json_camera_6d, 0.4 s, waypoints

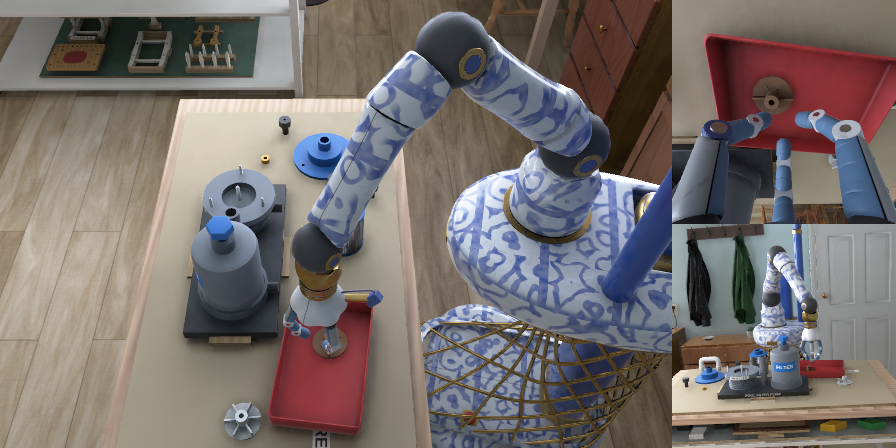R -29 190 1108, -1 62 78, -51 67 -54, 32, tips 0 -24 146, 21 12 146, -21 12 147. Base. Camera 1874, 0 -62 -78
{"arm": {"position": [-0.029, 0.190, 1.108], "rotation": [0.860, 0.404, -0.313, -0.511, 0.670, -0.538], "gripper": 0.032, "thumb": [0.000, -0.024, 0.146], "index": [0.021, 0.012, 0.146], "middle": [-0.021, 0.012, 0.147]}, "base": [0.000, 0.000, 0.000]}

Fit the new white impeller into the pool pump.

{"arm": {"position": [-0.140, 0.272, 1.041], "rotation": [0.859, 0.404, -0.314, -0.511, 0.671, -0.537], "gripper": 0.033, "thumb": [0.000, -0.024, 0.147], "index": [0.021, 0.011, 0.147], "middle": [-0.021, 0.012, 0.147]}, "base": [0.000, 0.000, 0.000]}
